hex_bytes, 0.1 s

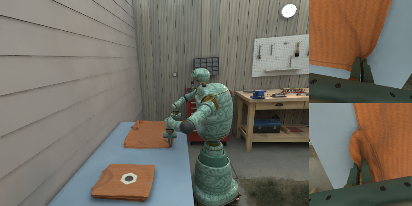R 193 706 1692, 0 100 -1, -99 0 12, 6. L 85 708 1249, -2 100 -1, 99 2 -13, 4. Base. Camera 723, -2 25 97, 100 7 0

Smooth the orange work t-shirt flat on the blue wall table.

800800800800800800F17800800800800800800F0E800800800
